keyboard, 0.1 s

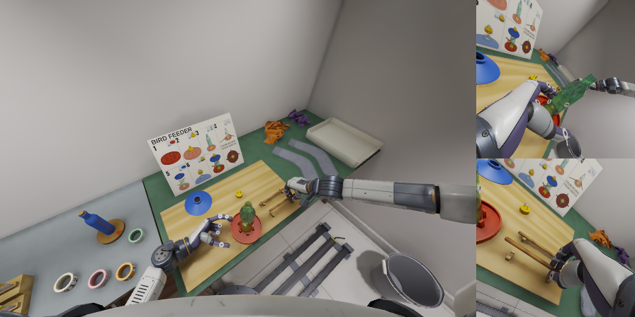R 238 644 365, 0 100 0, -55 0 83, 5, tips 15 37 124, 21 57 123, 4 57 120, -10 40 66, -22 39 59. L -40 619 206, 99 10 -7, -7 -1 -100, 78, tips 16 0 125, 24 -93 125, 7 -93 125, -10 -40 66, -22 -39 59. Base. Head -1 47. Camera 731, 0 73 68, 100 0 0

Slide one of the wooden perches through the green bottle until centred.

R> r1 x5
